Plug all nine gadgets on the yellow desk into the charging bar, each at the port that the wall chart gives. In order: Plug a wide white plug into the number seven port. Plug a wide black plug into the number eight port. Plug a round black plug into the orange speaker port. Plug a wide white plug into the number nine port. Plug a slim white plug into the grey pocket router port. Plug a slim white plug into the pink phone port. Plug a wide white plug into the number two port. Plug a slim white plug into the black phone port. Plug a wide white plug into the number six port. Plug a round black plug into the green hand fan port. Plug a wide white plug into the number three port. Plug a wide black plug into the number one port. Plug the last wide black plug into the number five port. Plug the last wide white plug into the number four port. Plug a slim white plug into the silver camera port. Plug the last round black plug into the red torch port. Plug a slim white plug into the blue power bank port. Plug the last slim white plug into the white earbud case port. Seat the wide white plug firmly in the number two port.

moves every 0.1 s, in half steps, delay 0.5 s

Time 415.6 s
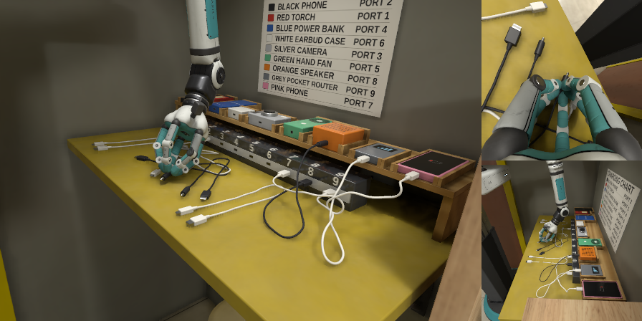C520 R465570421476576440421520558008t500487645i510496644m507509645r495511644l490494644e466424438

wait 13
R499498494
R499494492502498498500t500503499i498501499m497498498r501495499l502503499
R499490494t500497500i503500501m501503500r497500501l497501501
R499488494t500496501i505499502m502505502r495502502l495500502
R498482496t500493501i509498502m505508502r493506501l491499502
R500474500t500491501i511497502m506509502r491509501l488498502
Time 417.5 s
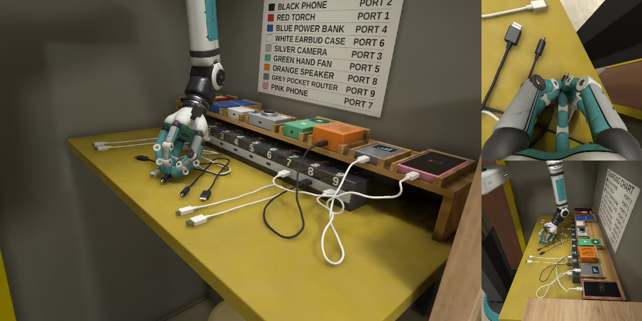C520 R465570421476576440420520557008t500487645i510496644m507509645r495511644l490494644e466424438

R502464504l490498501
R501460506r497504500l495499500
R493476509500496500500i502499500l499500500
R482496516500490500500
